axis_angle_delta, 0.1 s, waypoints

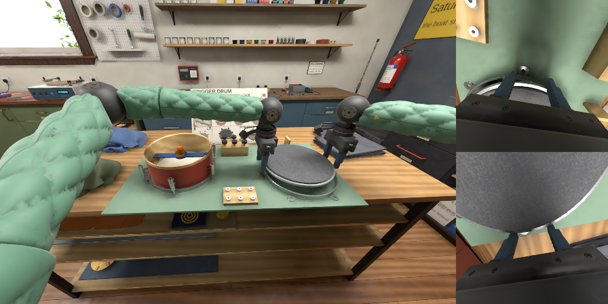R 669 -412 55, 0 -1 -100, 100 5 0, 60. L 653 -126 54, 0 1 -100, 100 5 0, 60. Base. Head 1 32. Camera 151 -3 422, 84 2 -54, 2 -100 0

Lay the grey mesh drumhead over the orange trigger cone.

right position: 0.0 0.5 0.4; rotation: 0.76 -0.17 0.63 0.4; gripper: 6.0
left position: 0.0 -0.1 0.4; rotation: -0.92 -0.17 0.34 0.8; gripper: 6.0
base: 0.0 0.1 0.0
head: 0.2 0.0
